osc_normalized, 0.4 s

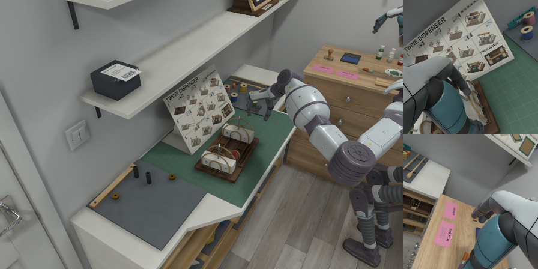R 433 -369 360, 0 0 -100, 100 0 0, 119, tips 21 -14 152, 30 130 154, 6 130 155. L 612 516 156, 1 5 -100, -94 -34 -2, 38, tips 21 -18 153, 21 -98 155, 9 -54 92. Base. Camera -104 1552 1034, 57 -53 -63, -69 -72 -1

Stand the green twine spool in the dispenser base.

[0.000, 0.000, 0.000, 0.000, 0.000, 0.000, -1.00, 0.000, 0.000, 0.000, 0.000, 0.000, 0.000, 0.000, 0.000, 0.000, 0.358, -0.364, -0.123, -0.434, -0.159, 0.019, 0.36, 0.000, 0.000, 0.000, 0.000, 0.000, 0.000, 0.000, 0.000, 0.000, 0.000, 0.000, 0.000]
